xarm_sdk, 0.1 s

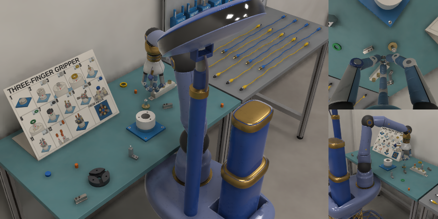R 402 -134 111, 2 -1 -100, 100 9 2, 16, tips 0 -14 146, 14 8 146, -15 9 146. Base. Camera -679 967 1170, 54 -58 -61, -73 -68 1
arm.set_servo_cartesian([402.2, -133.9, 110.7, 179.1, 0.5, 95.3])
arm.set_gripper_position(95)
arm.move_thumb(0.0, -14.3, 146.4)
arm.move_index(13.5, 7.9, 146.2)
arm.move_middle(-15.3, 9.1, 146.3)
base.move(0.0, 0.0, 0.0)

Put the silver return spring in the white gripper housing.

arm.set_servo_cartesian([375.5, -89.6, 115.7, 180.2, 0.1, 93.7])
arm.set_gripper_position(5)
arm.move_thumb(0.0, -11.3, 145.3)
arm.move_index(8.4, 5.5, 144.0)
arm.move_middle(-10.8, 6.9, 144.0)
base.move(0.1, 0.0, 0.0)
